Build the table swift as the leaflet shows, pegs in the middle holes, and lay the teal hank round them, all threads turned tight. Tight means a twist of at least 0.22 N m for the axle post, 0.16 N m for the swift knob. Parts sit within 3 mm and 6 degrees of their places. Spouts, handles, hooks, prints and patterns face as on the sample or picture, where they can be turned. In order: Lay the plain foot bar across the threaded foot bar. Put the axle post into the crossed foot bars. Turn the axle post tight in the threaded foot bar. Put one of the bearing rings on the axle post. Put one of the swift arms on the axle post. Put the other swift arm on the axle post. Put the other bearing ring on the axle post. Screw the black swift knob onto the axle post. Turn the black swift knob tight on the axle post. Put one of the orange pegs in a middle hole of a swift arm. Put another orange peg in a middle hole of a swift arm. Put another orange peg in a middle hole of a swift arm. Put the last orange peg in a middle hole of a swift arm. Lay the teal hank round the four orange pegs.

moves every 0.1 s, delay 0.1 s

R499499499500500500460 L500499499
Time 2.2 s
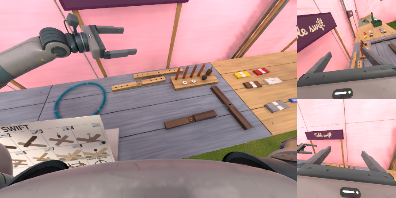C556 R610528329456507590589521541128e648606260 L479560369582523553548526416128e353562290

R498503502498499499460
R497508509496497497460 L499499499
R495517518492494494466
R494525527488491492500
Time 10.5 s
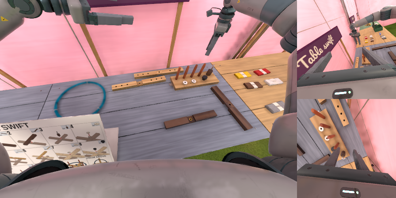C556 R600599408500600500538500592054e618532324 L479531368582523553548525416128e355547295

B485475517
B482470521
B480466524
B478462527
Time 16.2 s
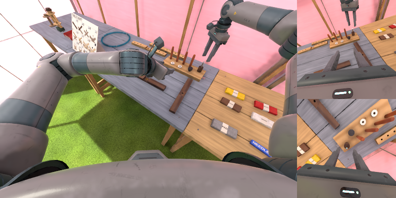C556 R601610406500600500487500599054e621537323 L530591353552558562572509431058e418572332

L545555483489490504500
L544555483489490503500e563532496
R499498499 L543556483490490503500e560532492
L536554485491491502500e548529490
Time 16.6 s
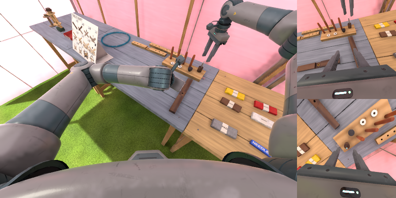C556 R601610406500600500487500599054e621537323 L544609349542568560579504439058e439583332

L528550488492492502500e537529488
L516541492494495501500e521524489
L508532495496497500500e509519491
L502519497
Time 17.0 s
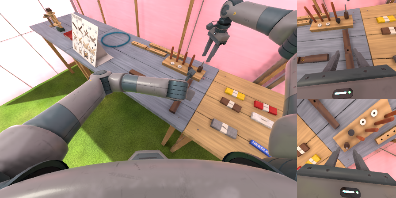C556 R601610406500600500487500599054e621537323 L553624345536574557584501446058e448590329

hold
hold
hold
hold
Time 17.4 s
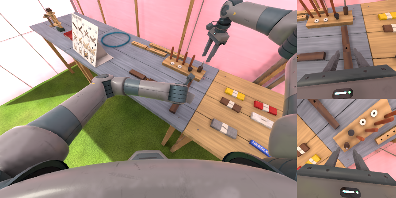C556 R601610406500600500487500599054e621537323 L554629345536574557584500446058e449593328

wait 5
L498498499
hold
hold
L499499499
hold
hold
R499510499 L500508500
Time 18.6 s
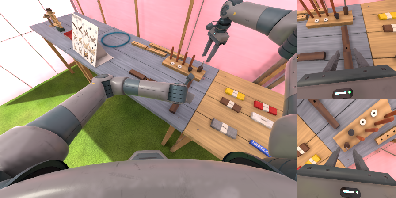C556 R601610406500600500487500599054e621537323 L553629345536574557584500446058e448593328

R499521500 L500517500
R498534500 L500526500
R498541500 L500528501
R498542499 L500525500
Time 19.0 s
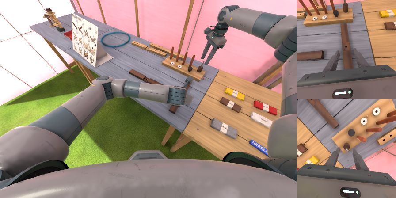C556 R601617407500600500487500599054e620540324 L554635345536574557584500447058e448595327

R499539499501500500500 L499520499
R499532499 L499513499
R499526499
R499521498
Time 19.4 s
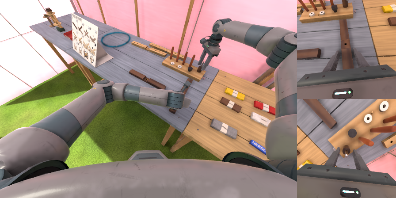C556 R601631407500600500487500599054e620548324 L554641346536574557584500446058e447599324

R499518499
R499512498
hold
R499501499
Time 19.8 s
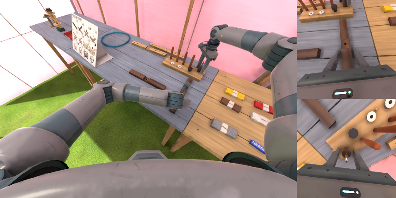C556 R600636407500600500487500599054e619551325 L554642345536574557584500446058e447600324

hold
R499499499500500500460 L499499499500500500460
R499499499500500500460 L499499499500500500460
R499499499500500500460 L499499499500500500460
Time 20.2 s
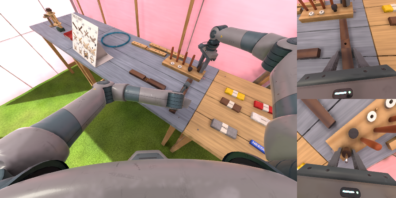C556 R600636407500600500487500599033e619551325 L554642345536574556584500446039e447600324

R499498499500500500490 L499498499500500500490
R499498499500500500490 L499498499500500500490
R499498499500500500490 L499498499500500500490
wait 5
R499488498 L499489499
R499477498 L499479499
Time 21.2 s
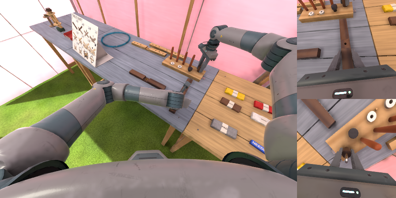C556 R600636407500600500487500599032e619551325 L554641345536574556584500446039e447599324

R498465498500497500500 L496468501
R495459497500494500500 L491464503
R485455496500487500500 L478468512501501500500e478479511
R474454495500482500500 L464474519e461480510
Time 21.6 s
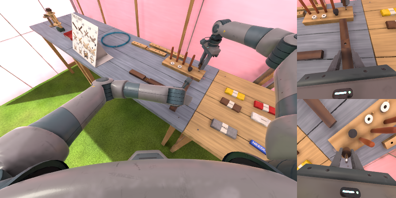C556 R600626407500600500483500599032e620545324 L552633346536575556584500446039e445594327

R461459494500478500500 L451483527e446483507
R451466492500476500500e486481508 L444488530500501499500e438486502
R445477491500475500500 L441491533e434487498
R442486490500475500500 L440493533500501500500e434486495
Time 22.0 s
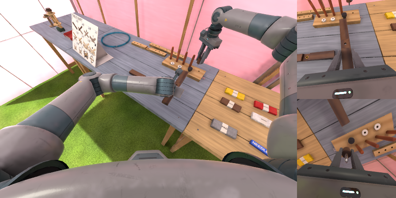C556 R588614405500600500460500592032e618538325 L537627355537575556584500445039e427589329

R441498490500475500500 L440493533501501500500
R442506490500476500500 L440493533501501500500
R448513491500477500500 L440494533
R455516492500480500500 L440494533
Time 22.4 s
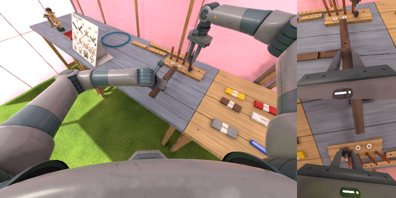C556 R572612403500600500439500579032e614538328 L521626364537574555583500444039e412585326

R466515493500484500500 L441495532501501500500e446484482
R475511495500489500500 L444497531e451484482
R485506497500493501500 L453504526
L463512519
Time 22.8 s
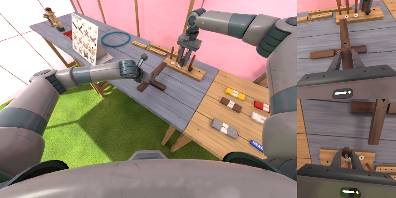C556 R559618401500600500424500565032e608540331 L500624376538574555582500443039e391579319

L477518512
R499499498500500500500 L488518506
R500499498 L496512502
L499506499
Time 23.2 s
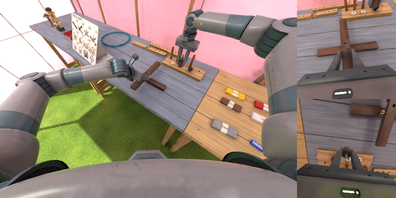C556 R558618400499600500423500564032e608541331 L493630381538574555582500443039e386582316

hold
L500499498500501500500
hold
hold
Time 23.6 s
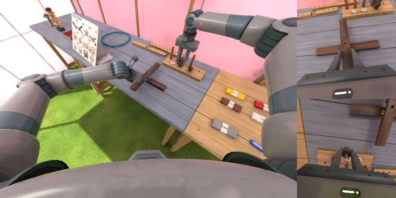C556 R558618400500600500423500564032e608541331 L493631381538574555582500443039e386582316

hold
L500499499
hold
hold
L501499499
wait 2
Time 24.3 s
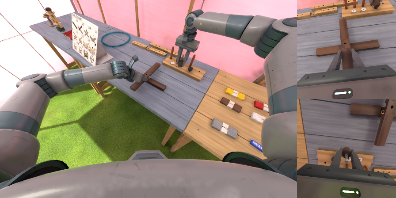C556 R558618400500600500423500564032e608541331 L493631381538574555582500442039e386582316

hold
L500500499
L500501499
L500503499
L500505499
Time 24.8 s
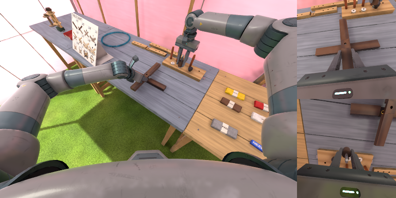C556 R558618400500600500423500564032e608541331 L493632381538575555582500442039e387582316

L500508499
L500511499
L500515499
L500518499
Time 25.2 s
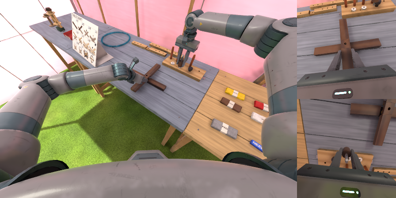C556 R558618400500600500423500564032e608541331 L493635381538574555582500442039e387584316

L500517499
L500515499e503507498
Le502503499
hold
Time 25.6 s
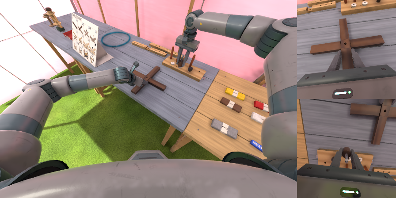C556 R558618400500600500423500564032e608541331 L493641381538574555582500442039e388588314

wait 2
L500499499500500500520
hold
L500499499
hold
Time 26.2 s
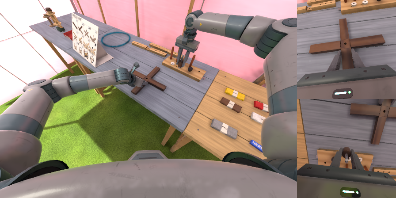C556 R558619400500600500423500564032e608541331 L493642381538575555582500442039e388588314

hold
hold
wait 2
R492499498500496500500 L497491496
R484499497500492500500 L495482492
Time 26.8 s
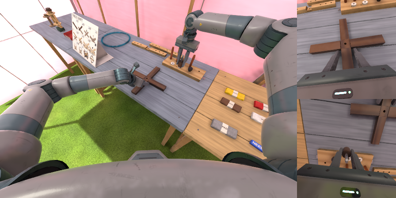C556 R557619400500600500423500563032e608541331 L493641381538575555582500442059e387588314

R472499495500487500500 L491473487
R463499493501483500500 L487471481499500500503
R456500492501480500500 L481474474e479482493
R452500492501477500500 L478478468498500501500
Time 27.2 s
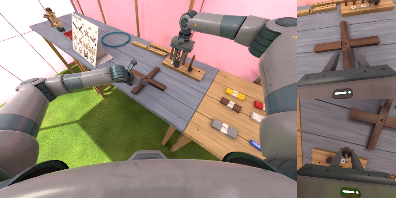C556 R547619399500600500413499549032e602541334 L489633376538575554582500443062e383584313

R451500492500476500500 L478485468
R450500492500476500500 L482493472498500501500
R451500492500477500500 L487502482
R451501492500477500500e463502511 L494509489
